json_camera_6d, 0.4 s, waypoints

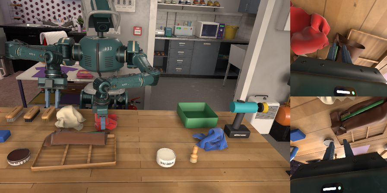R -412 38 884, -4 100 4, 100 4 5, 29. L -203 139 961, -6 90 43, 18 44 -88, 19. Base. Camera 604, 6 -90 -43
{"right": {"position": [-0.412, 0.038, 0.884], "rotation": [-0.046, -0.045, 0.998, 0.998, 0.041, 0.048], "gripper": 0.029}, "left": {"position": [-0.203, 0.139, 0.961], "rotation": [0.982, -0.024, 0.189, 0.180, 0.437, -0.881], "gripper": 0.019}, "base": [0.000, 0.000, 0.000]}

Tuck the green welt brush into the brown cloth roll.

{"right": {"position": [-0.412, 0.038, 0.886], "rotation": [-0.046, -0.049, 0.998, 0.998, 0.041, 0.048], "gripper": 0.029}, "left": {"position": [-0.204, 0.142, 0.962], "rotation": [0.982, -0.024, 0.189, 0.180, 0.437, -0.881], "gripper": 0.019}, "base": [0.000, 0.001, 0.000]}
